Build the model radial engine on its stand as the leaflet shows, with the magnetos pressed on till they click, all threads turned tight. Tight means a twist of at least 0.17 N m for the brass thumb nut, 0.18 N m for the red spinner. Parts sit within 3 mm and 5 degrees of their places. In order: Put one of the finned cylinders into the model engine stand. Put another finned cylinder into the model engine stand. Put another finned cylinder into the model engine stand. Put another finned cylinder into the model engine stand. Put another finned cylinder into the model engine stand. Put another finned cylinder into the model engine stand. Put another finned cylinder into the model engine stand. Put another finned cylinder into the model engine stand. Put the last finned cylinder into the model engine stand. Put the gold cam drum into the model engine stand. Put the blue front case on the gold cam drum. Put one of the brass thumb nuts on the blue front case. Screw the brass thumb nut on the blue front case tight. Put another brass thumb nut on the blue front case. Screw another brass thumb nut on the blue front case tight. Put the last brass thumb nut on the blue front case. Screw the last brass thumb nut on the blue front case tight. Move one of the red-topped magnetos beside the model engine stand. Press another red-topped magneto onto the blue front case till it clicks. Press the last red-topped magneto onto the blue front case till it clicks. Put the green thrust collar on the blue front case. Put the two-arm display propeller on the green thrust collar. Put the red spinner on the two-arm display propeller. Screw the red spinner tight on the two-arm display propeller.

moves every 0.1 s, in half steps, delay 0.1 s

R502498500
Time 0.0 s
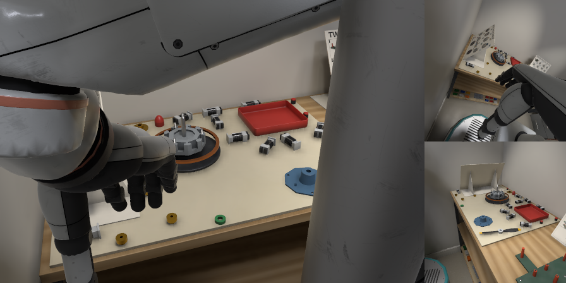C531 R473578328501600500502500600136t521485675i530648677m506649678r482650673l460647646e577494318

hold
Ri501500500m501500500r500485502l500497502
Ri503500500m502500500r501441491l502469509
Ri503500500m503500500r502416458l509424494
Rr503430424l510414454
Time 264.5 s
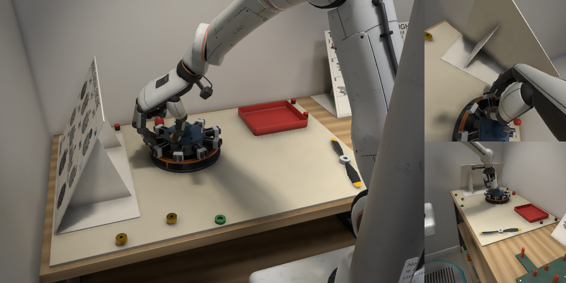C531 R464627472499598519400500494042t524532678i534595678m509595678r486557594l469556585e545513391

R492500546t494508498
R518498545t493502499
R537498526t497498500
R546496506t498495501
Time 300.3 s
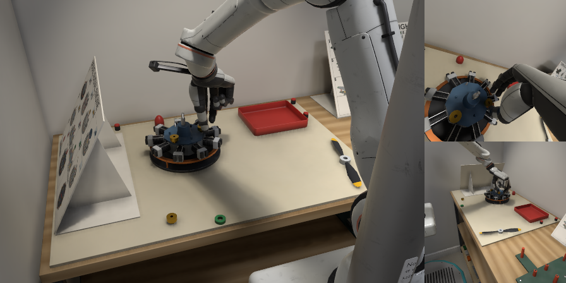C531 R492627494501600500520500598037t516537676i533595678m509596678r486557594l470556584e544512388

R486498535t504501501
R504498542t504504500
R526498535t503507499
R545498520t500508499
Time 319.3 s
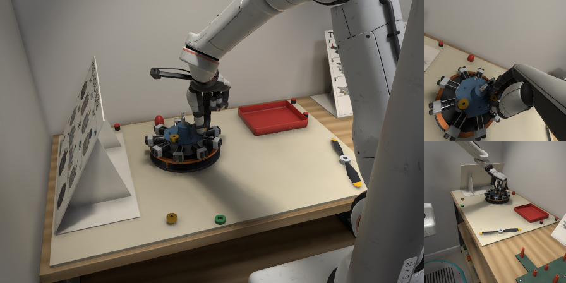C531 R491629490500600499510501599012t523551676i534585678m508584677r486559580l469559572e545511386

R500498500500554498500
R502498500500554500500
R502498500500556500500
R502498500498546498500
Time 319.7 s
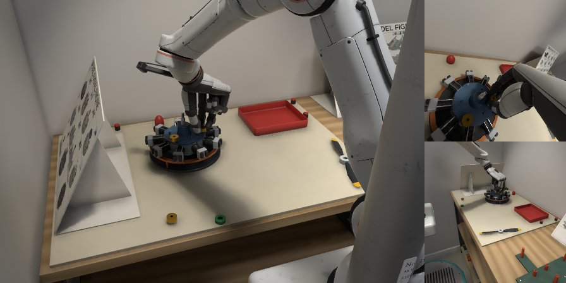C531 R490629490500600500549500587012t523551676i534584678m508584677r486561580l469559572e538515390

R502498498498526498500
hold
hold
Rt500527490i497486495m500489495
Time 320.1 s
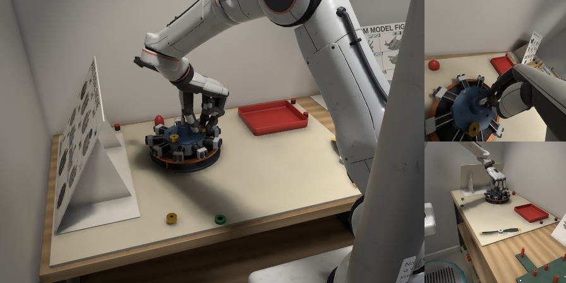C531 R490629491501600500567500574012t523551676i534585678m508584677r486561580l469559572e533519393

Rt500511497i499494498m500495498
Rt500499500i500501500m500501500
Rt500499500i500501500
R502498498t500499500i500502500m500502500
Rt500499500i500502500m500502500
Rt499496500i500504500m500505500r500500501l500500501
Rt498492499i499506499m500508500r500500504l500499502
Rt498493500i499504500m500506501r500499506l501497508
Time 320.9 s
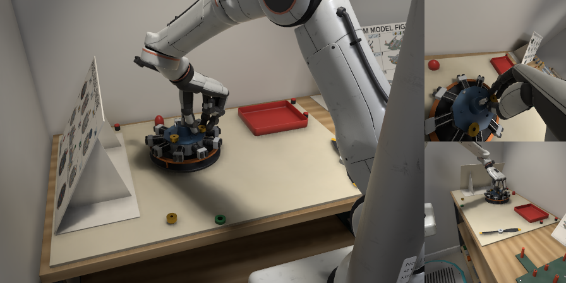C531 R490629491501600499567500574022t523546677i534590678m508589677r486561580l469559573e533519393

Rt499496500m501502501r500499506l501498505
Rr500497508l501497505
R502498498500488500500l501498504
R502498500500474500500r500498505
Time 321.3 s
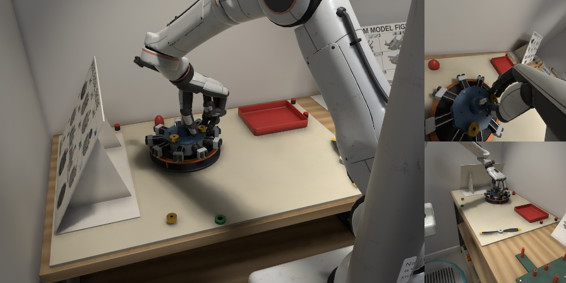C531 R490629490501600499566500575032t522540677i533593678m509593678r486558589l469555580e533519393

R504496500500462502500r500500503l501500503
R504496498500454502500r500500502
R504496498500448500500l500501502
R504498498502444500500
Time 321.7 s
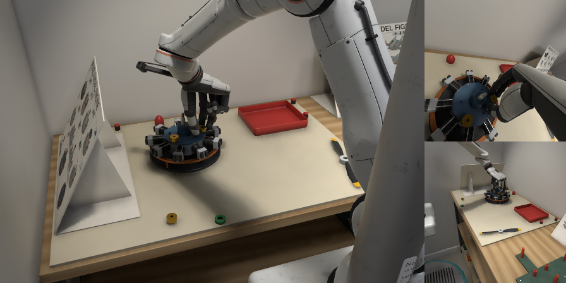C531 R490629491501600499540501592031t522540677i533593678m509593678r486558593l470554583e538515390

R504498498502444502500
R506496498500444502500
R504496498500446502500
R504496498500448502500
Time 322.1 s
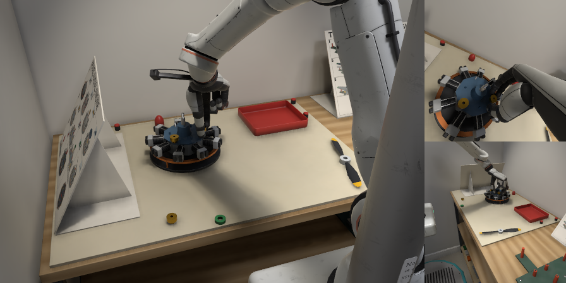C531 R491630490502600499498501600031t522540677i533593678m509593678r486558594l470555584e545511386

R504498498500456502500
R504496500500464502500
R502496500500472502500
R502496500500476502500
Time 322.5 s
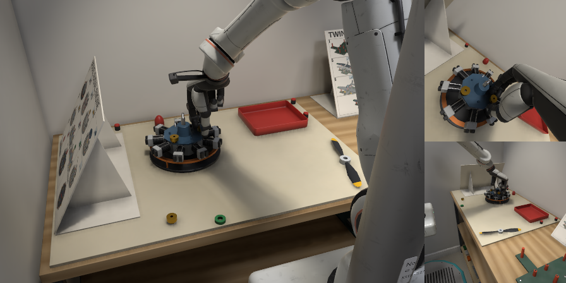C531 R491629490502600499467502594031t522540677i533593678m509593678r486558594l470555584e550509386

R504498500500480502500
R504498500500484502500
R502498498500488502500
R502498498500492502500
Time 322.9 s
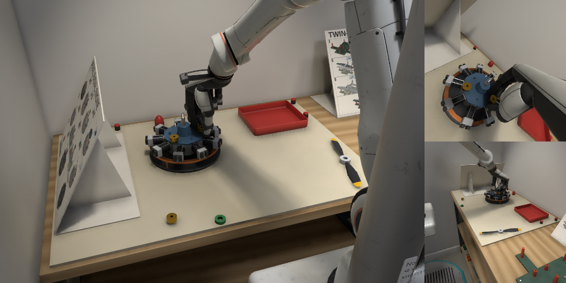C531 R491629491501600499453501588031t522540677i533593678m509593678r486558594l470555584e551509387

R502498498500496502500
hold
hold
hold
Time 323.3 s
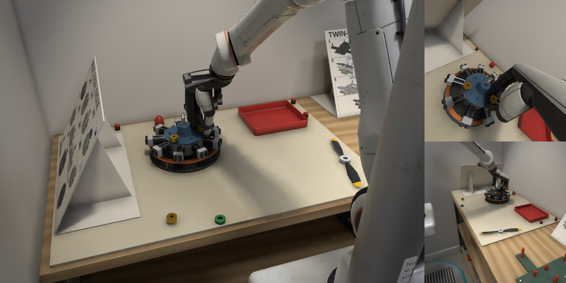C531 R491629490500600499451501587031t522540677i533593678m509593678r486558594l470555584e552509387

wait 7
Rt500503500i500496500m500497500
Rt500505500i500494500m500495500
Ri500494500m500495500
Rt500504500i500494500m500495500
Rt500504500i500494500m500495500
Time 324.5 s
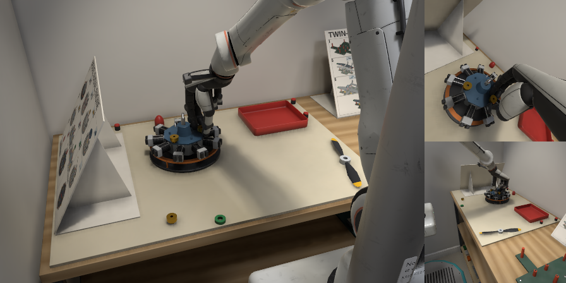C531 R491629490500600499451501587022t522544677i533587678m509588678r486558594l470555584e552509387

Rt499504500i500498500m500498500
Rt499500500i500497499
Rt501512496i499492497m499493497r500500498l501501498
Rt502524492i498486495m499487494r500500496l501501496
Rt503532488i497482494m499483492r500500496
